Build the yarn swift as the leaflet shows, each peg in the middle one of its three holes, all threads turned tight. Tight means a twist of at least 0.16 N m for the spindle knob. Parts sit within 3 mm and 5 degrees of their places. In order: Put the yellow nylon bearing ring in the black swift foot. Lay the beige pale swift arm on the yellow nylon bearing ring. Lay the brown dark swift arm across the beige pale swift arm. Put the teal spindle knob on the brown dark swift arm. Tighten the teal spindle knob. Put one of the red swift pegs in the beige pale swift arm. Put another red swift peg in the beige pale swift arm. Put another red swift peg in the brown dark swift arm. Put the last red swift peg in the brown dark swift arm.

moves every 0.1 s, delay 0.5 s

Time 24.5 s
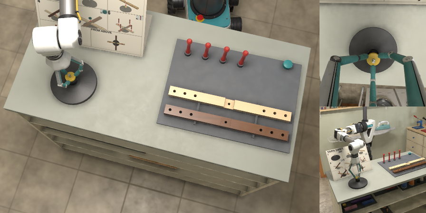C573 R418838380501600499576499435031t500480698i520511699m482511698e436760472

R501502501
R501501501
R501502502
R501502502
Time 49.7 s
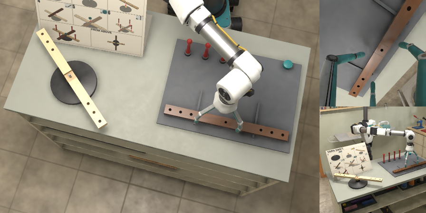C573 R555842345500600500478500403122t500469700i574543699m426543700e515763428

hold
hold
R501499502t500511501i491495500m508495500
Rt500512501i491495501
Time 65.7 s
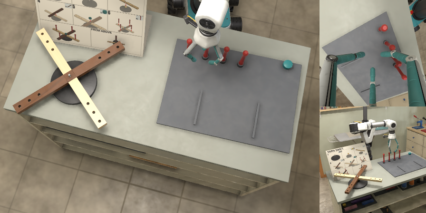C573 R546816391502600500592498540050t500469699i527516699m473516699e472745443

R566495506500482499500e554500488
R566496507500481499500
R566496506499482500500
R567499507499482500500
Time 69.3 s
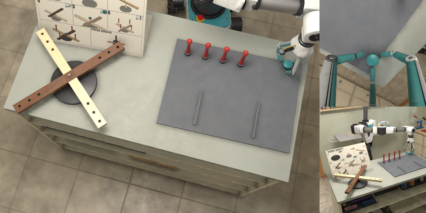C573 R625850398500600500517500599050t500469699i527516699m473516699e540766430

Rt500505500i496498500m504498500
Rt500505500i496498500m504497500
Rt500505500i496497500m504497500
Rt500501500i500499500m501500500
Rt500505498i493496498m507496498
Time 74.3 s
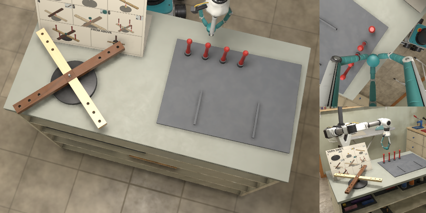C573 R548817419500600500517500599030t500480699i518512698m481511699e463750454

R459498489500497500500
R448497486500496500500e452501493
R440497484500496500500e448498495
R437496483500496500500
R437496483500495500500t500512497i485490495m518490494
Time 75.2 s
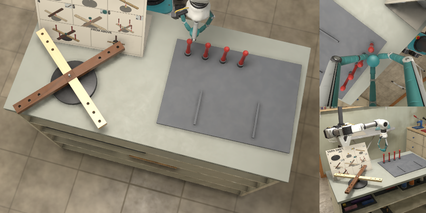C573 R527816412500600500512500599030t500480699i518512698m481511699e440749451

R438497483501496501500e459503510
R437497482501496501500
R437496483500495501500
R437497483500495501500
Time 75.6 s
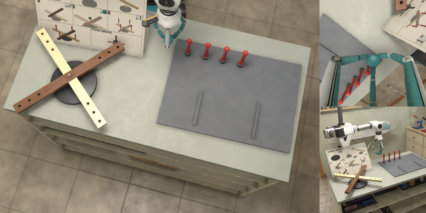C573 R503816405500600500506500600030t500480699i519511699m482511699e422751453

R438497483500495500500i484492495m516489494e467505513
R438497482500496500500e470505513
R438496483499496501500e473503513
R438496483499495501500e476505512
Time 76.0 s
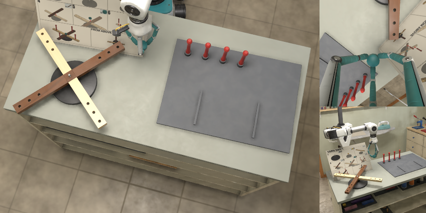C573 R480815398500600500500500600030t500480699i519511699m482511699e407752456

R437497483500495501500e480506510
R437500483500495501500e483506509
R439506483500495501500
R446517485500496501500
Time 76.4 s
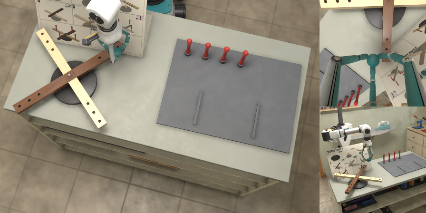C573 R457814392501600500494500600030t500480699i519511699m481511699e395754461

R456529489500496501500
R472534493
R487529497499498500500
R497517500
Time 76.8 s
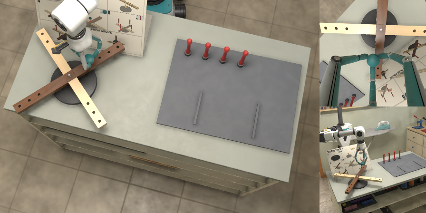C573 R434814385500600500488500599030t500480699i519511699m481511699e388755465

hold
hold
hold
hold
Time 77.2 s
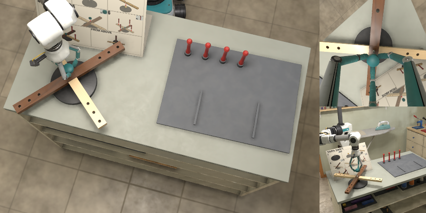C573 R419825380500600501483499599030t500480699i519511699m481511699e385761466

hold
R501500501
R500502501
R500503501
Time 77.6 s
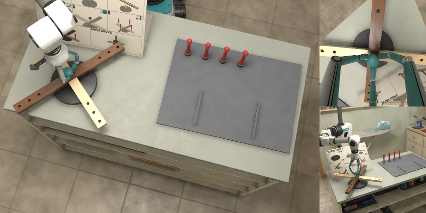C573 R418828380500600500483500599030t500480699i519511699m481511699e384763466

R501503501
R501503501
R501503502
R501503502
R501502502e500499500
R501502501
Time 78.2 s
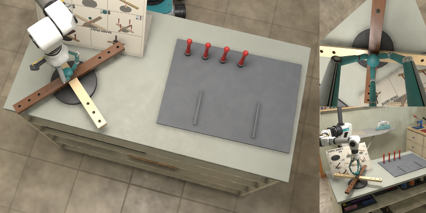C573 R418829380500600500483500599030t500480699i519511699m481511699e384763466

R501502501
R501503501
R501502502
R501501502
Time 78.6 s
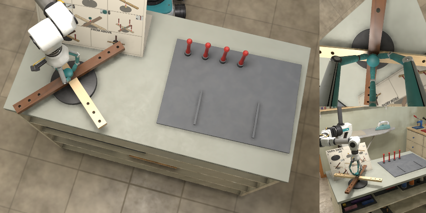C573 R418830380500600500483500599030t500480699i519511699m481511699e384764466

R501501502
R501501502
R501502501
hold
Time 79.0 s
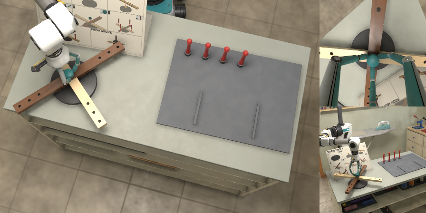C573 R418832380500600500483500599030t500480699i518511699m481511699e384763466

R501499501
Rm518490493
hold
hold
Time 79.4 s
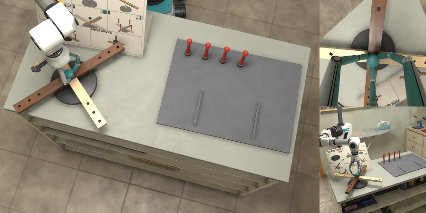C573 R418832380500600499483501599029t500480699i518511699m481510699e384764466

hold
hold
R501499502
R501499503
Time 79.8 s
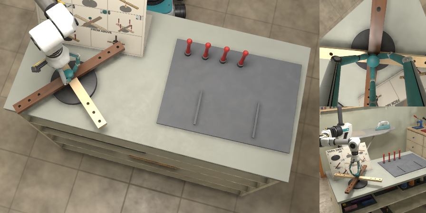C573 R418832380500600500483500599029t500480699i518511699m481511699e384764466

R501499503500504500500
R501499503500521500500
R501500503500539500500
R501500503501551500500
R501500502501554500500i484494496m516489494
R501500502501555500500
R501500502500555500500
R501500502500556500500
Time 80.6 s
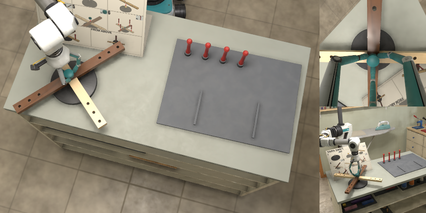C573 R418832380500600499505501600029t500480699i519510699m482511699e383764466

R501500502500556500500
R502500502500556499500
R502500502500555499500
R502500502500555499500
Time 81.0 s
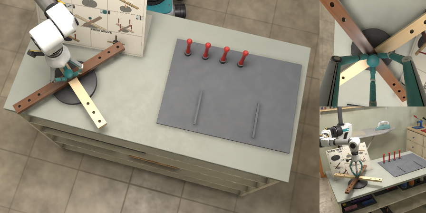C573 R418832380500600500566501575029t500480699i519510699m482511699e383765466

R502499501500555500500i484495495m516488493
R502499501500556500500
R502500501500556500500
R501500501500555500500
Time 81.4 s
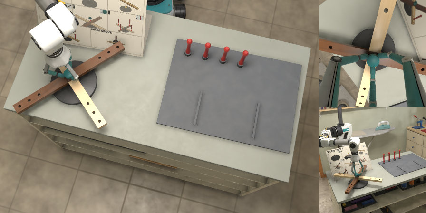C573 R418832380500600500599500515029t500480699i518510699m481511699e383766466

R501500501500555500500
R501500500499555500500
R501499500499555500500
R501499500499555500500
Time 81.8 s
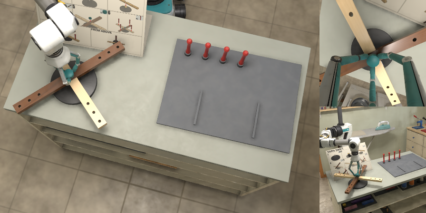C573 R418832380499600500586501449029t500480699i518511699m481510699e384767466

R501500500499555500500
R500500501499555500500
R500499501499555500500i485493496m517489494
R500499501500555500500
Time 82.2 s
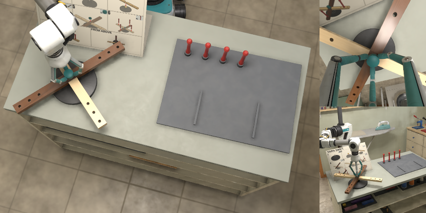C573 R418832381500600501534501406029t500480699i518511699m481510699e384768465

R500500501500555500500
R500500501500555500500
R500500501500555501500
R500500501500555501500
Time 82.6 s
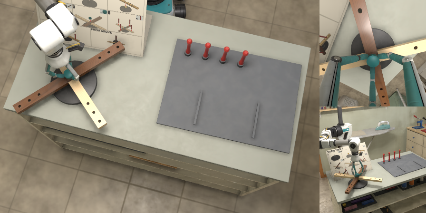C573 R419833380500600500466500406029t500480699i518511699m481510699e384769466

R500500501500555501500
R500500502500555501500
R500500502500555500500
R500500502500555500500
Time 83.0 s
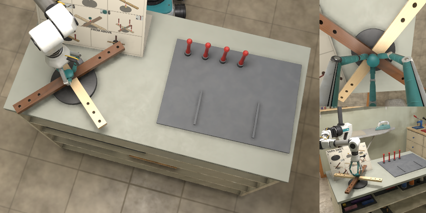C573 R419833380501600500414501449029t500480699i518511699m481511699e384770465

R500500502500553500500
R500500502500538501500
hold
hold
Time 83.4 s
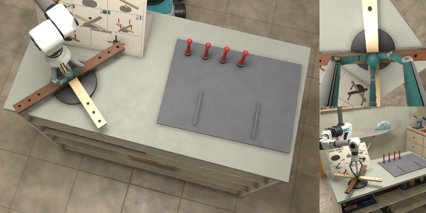C573 R419833380501600500401501515029t500480699i518510699m481511699e384771465

hold
hold
Rt500507498i491497498m509494497
R500501502501499500500t500501500i499500500m501499500
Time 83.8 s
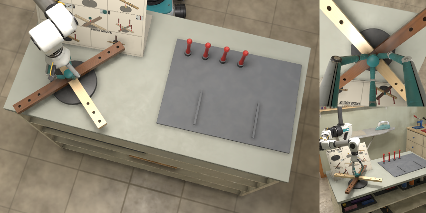C573 R418833380500600499421501561029t500480699i518510699m481511699e383772466

R500501502501492500500t500499500i501500500m499500500e502498499
R500501502500481500500t500499500i501501500m499501500
R501500502500463500500t500499500i502501500m498502500
R501499502500447500500t500499500i502502500m498502500
R501498501500438500500t500496500i504503500m497502500e502500499
R501498501500435500500t500495500
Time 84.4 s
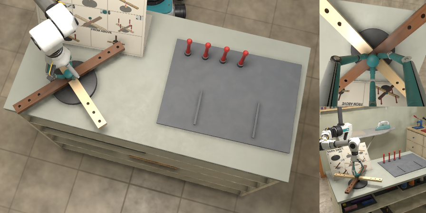C573 R418833380500600500420500560032t500478699i519511699m480511699e384772465

R501497501500434500500t500497500m498501500
R501498501500434500500t500499500e502500499
R502499501500434500500
R502498501500434500500
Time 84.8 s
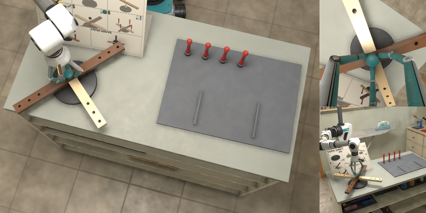C573 R418833380501600500400500507038t500475699i522513699m478513699e383772466

R502498502500434500500e501500500
R501499502500434500500
R501499501500434500500
R501499501500434500500
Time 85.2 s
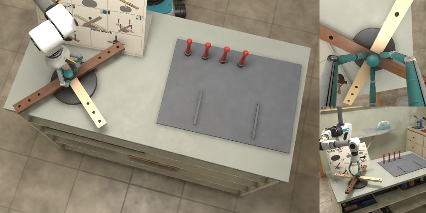C573 R418833380500600500427501431043t500472699i524514699m476514699e384771465

R501499501500434500500e501500500
R501498502500434500500
R501497501500434500500
R501498501500434500500e501500500
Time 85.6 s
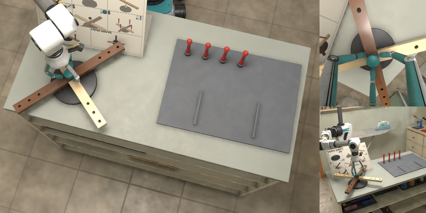C573 R418833380500600500502500400043t500472699i524514699m476514699e384771465

R501499501500434500500
R501499502500434500500
R501499502500434500500e500501501
R501499501500433500500
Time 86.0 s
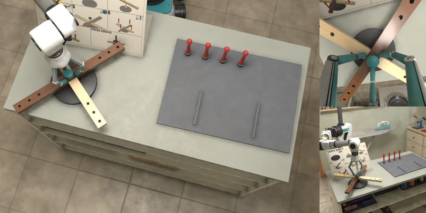C573 R418833380500600500575500434043t500472699i524514699m476514699e384771465

R501498501499434500500
R501498501500434500500e501500500
R501499501500434500500
R501498501500438500500
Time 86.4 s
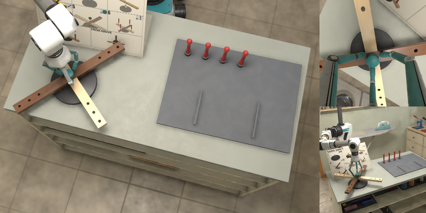C573 R418833380500600500599500511043t500472699i524514699m476514699e384771465

R501499501500457500500
R501498502499479500500
hold
hold
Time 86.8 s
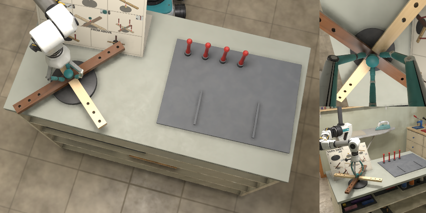C573 R418833380500600500559500581043t500472699i524514699m476514699e384771465

R501499501500500500500
hold
hold
Rt500502500i498499500m502499500
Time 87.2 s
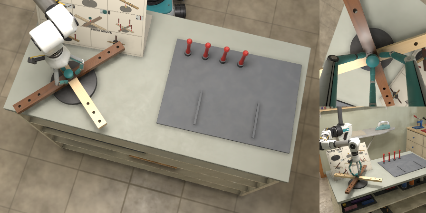C573 R418833380500600500525500597043t500472699i524514699m476514699e383771466

Rt500505500i496497500m504498500
hold
Rt500505500i496498500m504498500
Rt500505500i496498500m503498500
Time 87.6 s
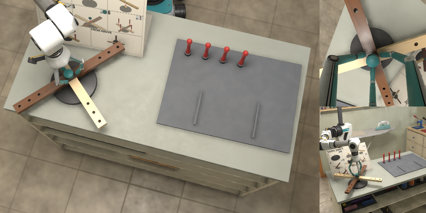C573 R418833380500600500525500597043t500472699i524514699m476514699e383771466

Rt500500501i496498500m504498500
Rt500502499i497498499m502499499
Rt500509497i490494497m509494497
Rt500515495i483491494m516490494
Rt500511497i487492495m513492496
